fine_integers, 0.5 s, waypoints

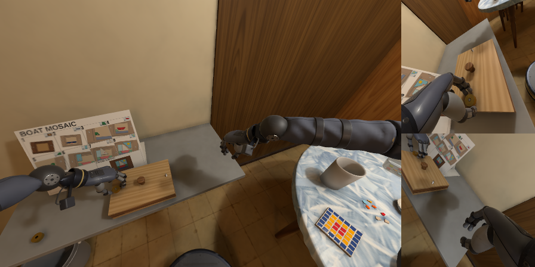R 483 -124 174, 0 0 -100, 70 71 0, 21, tips 15 29 124, 24 64 125, 6 64 125, -10 40 66, -22 39 60. L 390 352 66, -1 1 -100, -69 73 1, 34, tips 15 -22 124, 23 -71 125, 7 -71 126, -10 -40 66, -22 -39 59. Base. Camera 133 0 615, 73 0 -68, -1 -100 0
48297,-12375,17426,11893,29061,-6,2059,1527,2889,12418,2382,6450,12513,636,6445,12505,-980,4023,6605,-2151,3928,5968,38952,35233,6589,11629,-29129,-165,3408,1536,-2191,12443,2344,-7100,12546,657,-7099,12564,-974,-4011,6579,-2171,-3888,5936,0,0,0

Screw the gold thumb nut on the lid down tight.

48314,-12375,17419,11892,29058,-5,2072,1547,2904,12415,2381,6456,12512,638,6511,12505,-981,4024,6605,-2132,3928,5980,38923,35052,6608,18952,-24974,-101,3440,1546,-2188,12443,2343,-7105,12544,658,-7092,12567,-976,-4018,6565,-2154,-3888,5939,-6,3,3
